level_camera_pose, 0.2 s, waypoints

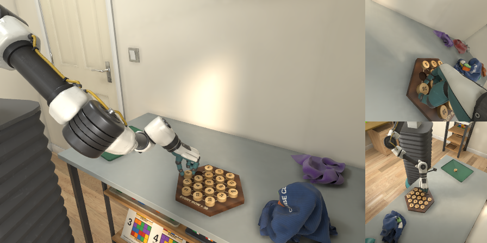R 16 540 761, -1 100 0, 98 0 19, 16, tips 16 24 124, 15 66 125, 7 45 63, -10 43 56, -22 42 50. Base. Camera 1359, 0 40 92, 100 1 0
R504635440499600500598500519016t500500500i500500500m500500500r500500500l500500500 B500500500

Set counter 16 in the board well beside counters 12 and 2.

R504636440500600500598500520001t500513497i501488497m500499501l501499500 B501500500
